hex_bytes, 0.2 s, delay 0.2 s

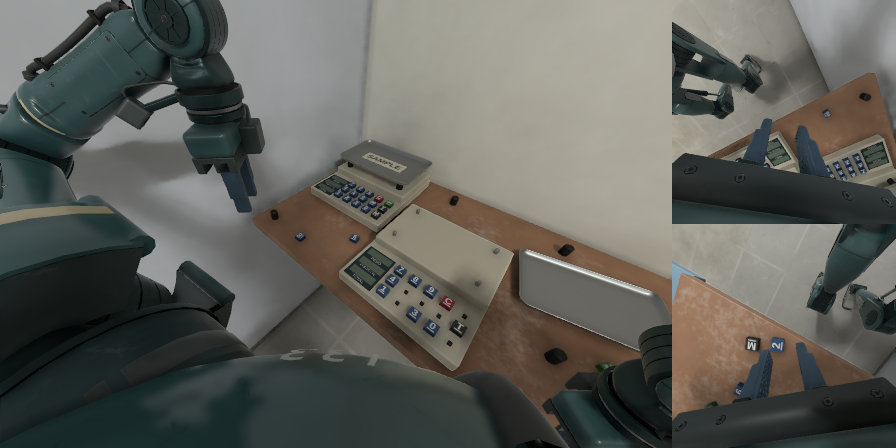R 315 419 5, 7 98 -19, -100 8 3, 32. L -142 216 285, 0 100 -2, -7 2 100, 32. Base. Camera 495, 0 70 72, 100 0 0

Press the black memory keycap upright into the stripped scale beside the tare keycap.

7ED7108C078B769969B5B800800800800800800B647FC7FE7FF
